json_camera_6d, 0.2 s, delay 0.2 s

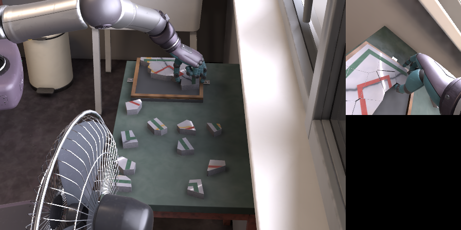R 56 -115 1833, 0 80 59, 100 3 -4, 42, tips 15 8 125, 15 85 126, 7 44 73, -10 40 62, -22 39 56. Base. Camera 1052, 1 -80 -60
{"arm": {"position": [0.056, -0.115, 1.833], "rotation": [0.047, -0.593, 0.804, 0.999, 0.027, -0.038], "gripper": 0.042, "thumb": [0.015, 0.008, 0.125], "index": [0.015, 0.085, 0.126], "middle": [0.007, 0.044, 0.073], "ring": [-0.010, 0.040, 0.062], "little": [-0.022, 0.039, 0.056]}, "base": [0.000, 0.000, 0.000]}

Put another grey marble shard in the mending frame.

{"arm": {"position": [0.036, -0.135, 1.801], "rotation": [0.189, -0.584, 0.789, 0.982, 0.107, -0.156], "gripper": 0.042, "thumb": [0.015, 0.008, 0.124], "index": [0.015, 0.085, 0.126], "middle": [0.007, 0.043, 0.074], "ring": [-0.010, 0.040, 0.066], "little": [-0.021, 0.039, 0.060]}, "base": [0.000, 0.000, 0.000]}
